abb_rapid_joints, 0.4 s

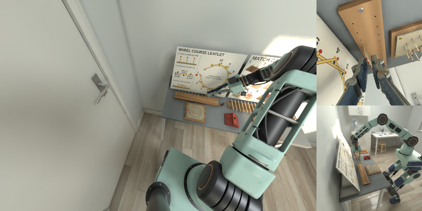R joints 8 55 -5 75 43 79 -135, 570 72 76, -19 66 -72, -97 -25 3, 12. Torso joints 326. Camera -18 167 649, 48 26 -84, 47 -88 0
MoveAbsJ [7.7,55.3,-5.0,74.9,42.7,78.6,-135.0], vmax, fine, tool0;
g_MoveTo 12.3;
Set_torso [326.2];

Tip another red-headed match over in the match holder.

MoveAbsJ [8.3,59.0,-4.3,72.5,43.3,78.0,-137.7], vmax, fine, tool0;
